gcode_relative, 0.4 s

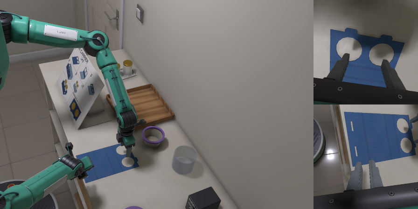R 513 -30 103, 8 56 -82, 75 51 42, 14. L 648 165 54, 0 0 -100, 57 -82 0, 64. Base. Camera 844 -870 1318, -5 74 -67, 98 16 10

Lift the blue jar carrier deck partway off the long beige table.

T2 G91 G1 X-0.1 Y0.1 Z-36.5
